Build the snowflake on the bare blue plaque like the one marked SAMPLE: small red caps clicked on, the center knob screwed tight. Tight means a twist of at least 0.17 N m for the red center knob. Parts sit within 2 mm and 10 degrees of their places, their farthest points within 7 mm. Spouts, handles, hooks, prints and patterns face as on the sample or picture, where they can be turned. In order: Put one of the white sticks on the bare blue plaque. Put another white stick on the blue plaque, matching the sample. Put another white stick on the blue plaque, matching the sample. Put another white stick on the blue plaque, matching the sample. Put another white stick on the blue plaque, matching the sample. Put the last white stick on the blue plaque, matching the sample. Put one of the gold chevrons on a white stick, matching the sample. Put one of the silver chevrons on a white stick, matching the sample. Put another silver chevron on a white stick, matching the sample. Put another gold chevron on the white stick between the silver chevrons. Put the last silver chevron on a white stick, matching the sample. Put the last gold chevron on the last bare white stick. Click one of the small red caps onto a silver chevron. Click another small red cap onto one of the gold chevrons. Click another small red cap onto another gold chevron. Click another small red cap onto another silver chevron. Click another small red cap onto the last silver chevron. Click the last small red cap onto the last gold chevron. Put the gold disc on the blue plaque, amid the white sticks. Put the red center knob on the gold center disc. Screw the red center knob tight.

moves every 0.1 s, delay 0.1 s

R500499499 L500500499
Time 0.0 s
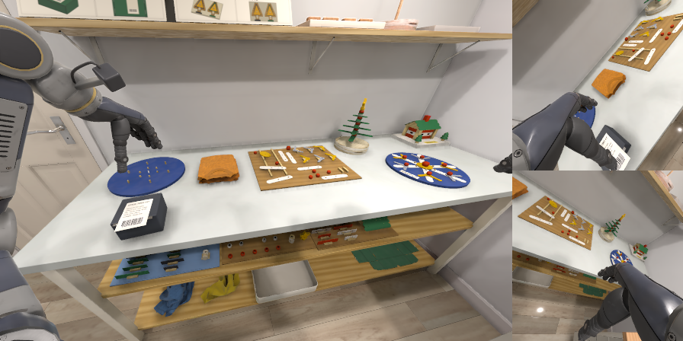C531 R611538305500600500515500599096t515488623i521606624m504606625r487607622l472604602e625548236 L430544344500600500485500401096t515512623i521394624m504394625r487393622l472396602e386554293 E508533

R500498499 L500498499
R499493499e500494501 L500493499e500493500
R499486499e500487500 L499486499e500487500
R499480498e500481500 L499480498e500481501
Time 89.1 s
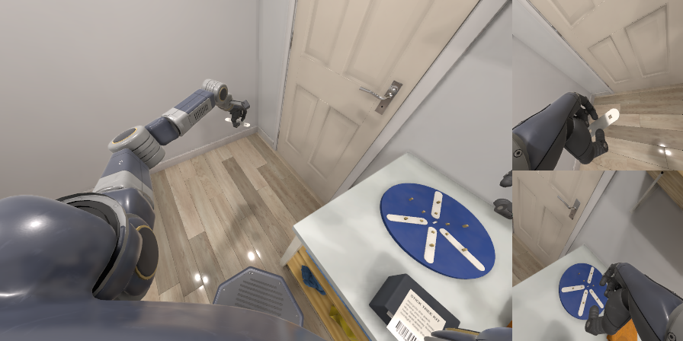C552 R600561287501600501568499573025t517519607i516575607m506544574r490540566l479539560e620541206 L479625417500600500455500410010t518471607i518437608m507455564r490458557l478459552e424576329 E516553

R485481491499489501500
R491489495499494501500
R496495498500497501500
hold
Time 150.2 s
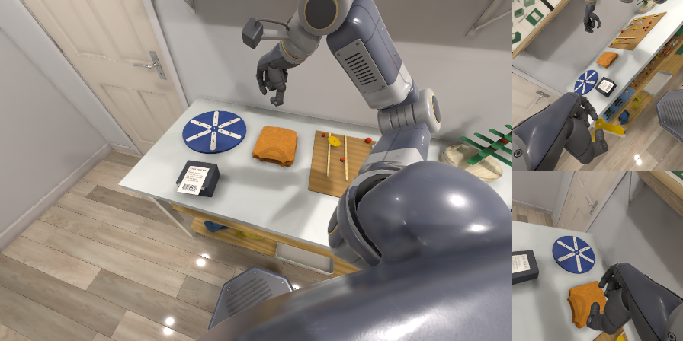C552 R509561359500600500460500592017t516525607i517570607m506544574r490540566l479539560e583556331 L392556265500600500446500416008t518470606i518437608m506456566r490459559l479459553e379554186 E472553

R542518514500516500500e524517480
R547520516500518500500e524518477
R549521516500519500500e523519475
R549521516500519500500e520517475
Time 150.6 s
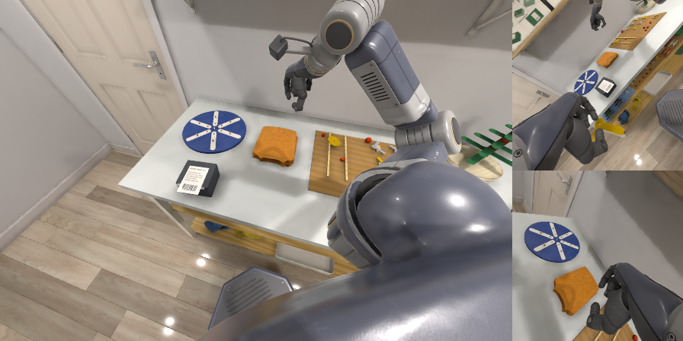C552 R529570366500600499485500599017t516525607i517570607m506544574r490540566l479539560e594564321 L392556265500600500446500416008t518470606i518437608m506456566r490459559l479459553e379554186 E472553

R548521516501519499500e517515476
R548521516501520499500e515515477
R548521514500519500500e512515478
R547520512500518500500e510514479
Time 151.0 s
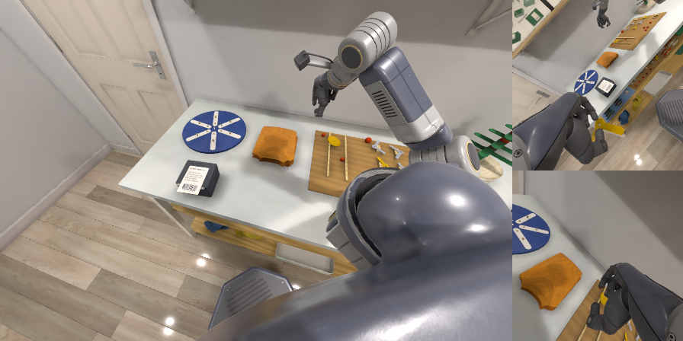C552 R550579373500600500514501599017t516525607i517570607m506544574r490540566l479539560e600571310 L392556265500600500446500416008t518470606i518437608m506456566r490459559l479459553e379554186 E472553

R546520509501518499500e509514479
R546520506500518499500e508512480
R545519504500517500500e507510481
R544519504500517500500
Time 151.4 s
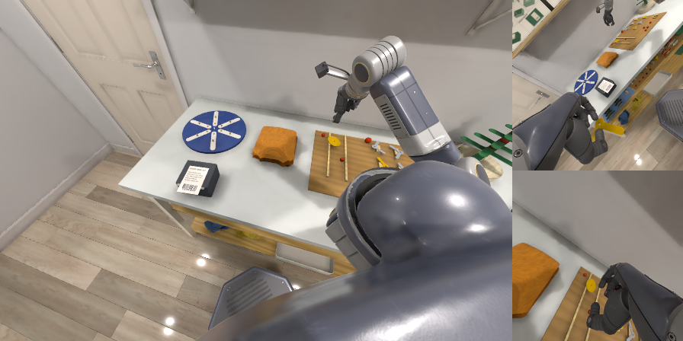C552 R569588377499600500540501592017t516525607i517570607m506544574r490540566l479539560e604577301 L392556265500600500446500416008t518470606i518437608m506456566r490459559l479459553e379554186 E472553

R544519503500517499500
R544518503501517499500
R544519503501517500500e502507488
R544519503500517500500e502505490
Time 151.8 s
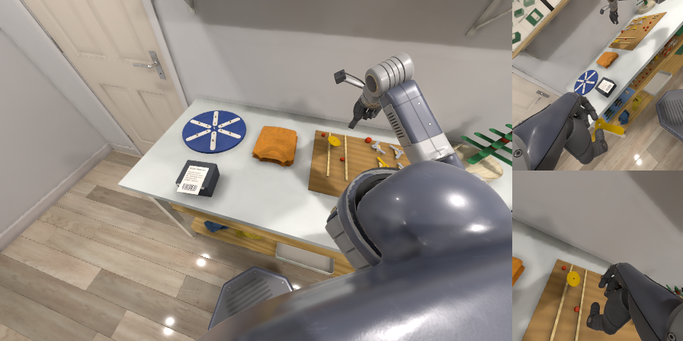C552 R589597378500600500562500578017t516525607i517570607m506544574r490540566l479539560e605581295 L392556265500600500446500416008t518470606i518437608m506456566r490459559l479459553e379554186 E472553

R544519503500517499500e500505494
R543519503500517499500e499505496
R544519504501517500500e499504498
R544519503501517500500e499503500
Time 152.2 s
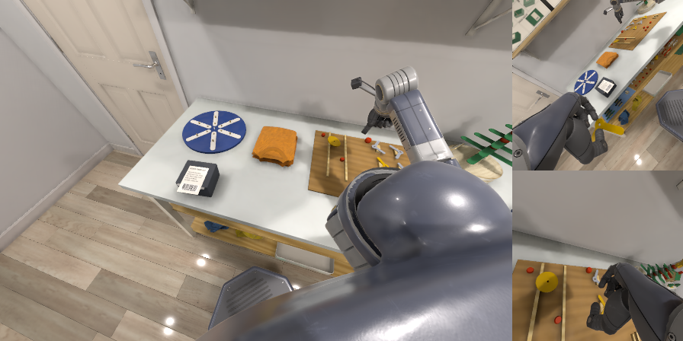C552 R608606380500600500580500560017t516525607i517570607m506544574r490540566l479539560e605583293 L392556265500600500446500416008t518470606i518437608m506456566r490459559l479459553e379554186 E472553

R544519502500517499500e499501502
R543518500500517499500
R544518494501517499500
R544518487501518500500
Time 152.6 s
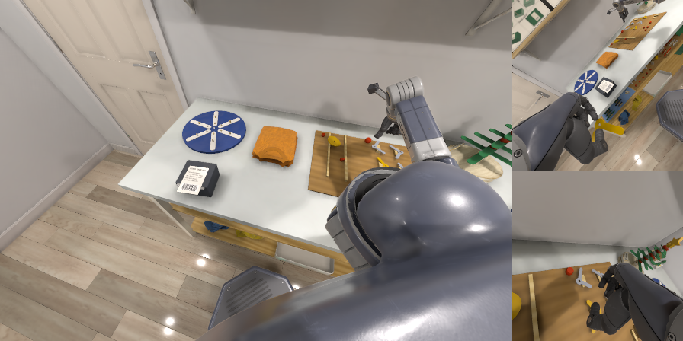C552 R627614380500600500593500537017t516525607i517570607m506544574r490540566l479539560e604584294 L392556265500600500446500416008t518470606i518437608m506456566r490459559l479459553e379554186 E472553

R544518479500518500500
R543517473500518499500e502503491
R543517471500519499500e502501491
R543517470500519500500e501501494
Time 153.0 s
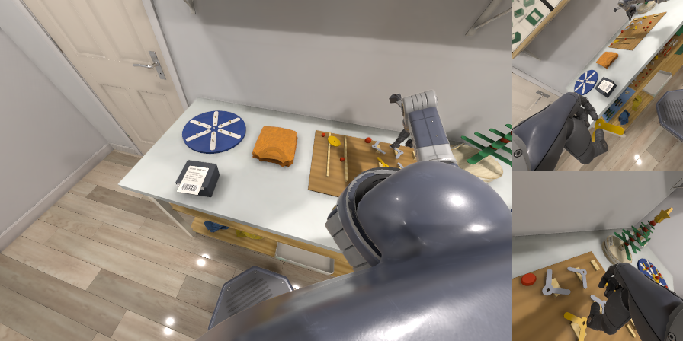C552 R646622370500600500599500510017t516525607i517570607m506544574r490540566l479539560e604585291 L392556265500600500446500416008t518470606i518437608m506456566r490459559l479459553e379554186 E472553

R543518470500519500500e501500496
R542518471500518499500
R539515473500516499500
R533512477500514500500
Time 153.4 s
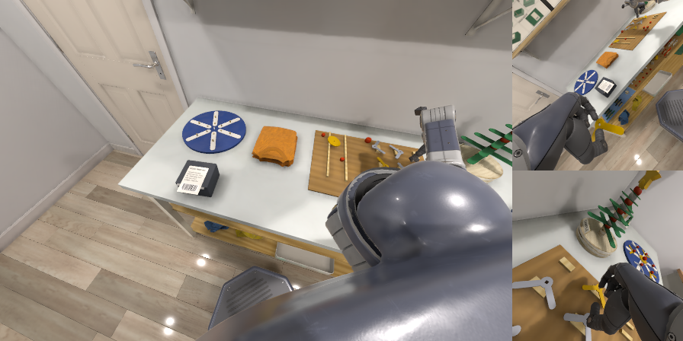C552 R664630357500600500599500483017t516525607i517570607m506544574r490540566l479539560e605585290 L391556265500600500446500416008t518470606i518437608m506456566r490459559l479459553e379554186 E472553

R523508483500511499500
R514505490501506499500
R506502495
R501500498500501500500
